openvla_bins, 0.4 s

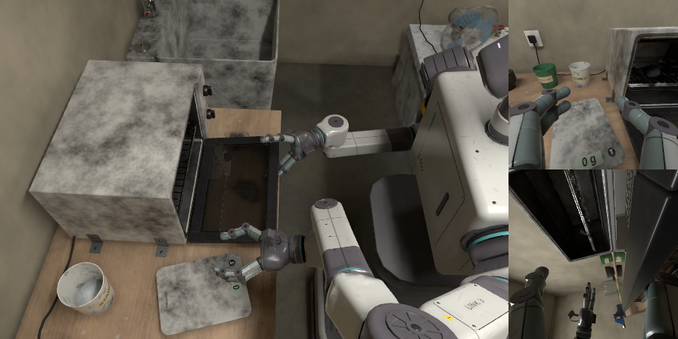R 37 -28 1109, -87 38 -30, 8 72 69, 126, tips 0 -75 146, 12 74 147, -12 74 146. L -66 183 862, -96 10 25, 9 -77 63, 65, tips 0 41 145, 12 -41 147, -12 -41 147. Camera 991, 0 -57 -82

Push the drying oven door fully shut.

128 128 128 128 128 128 255 128 128 128 128 128 128 128 128 128 128 129 127 128 128 128 132 128 128 128 128 128 128 128 128 128
